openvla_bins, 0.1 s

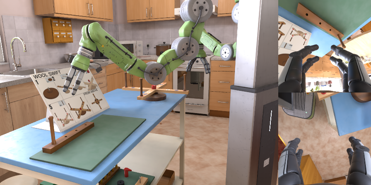R 410 -152 1627, 0 98 22, -76 -14 64, 126, tips 18 -74 147, 18 74 147, -18 74 147, -18 -74 147. L -286 -13 968, -38 92 3, 21 11 -97, 31, tips 18 24 147, 18 -24 146, -18 -23 146, -18 23 146. Base. Camera 1209, -3 -97 -22

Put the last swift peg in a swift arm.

128 128 128 128 128 128 255 128 128 128 128 128 128 128 128 128 128 128 128 126 134 118 128 114 129 64 128 128 128 128 128 128 128 128 128 128 128 128 128 128 128
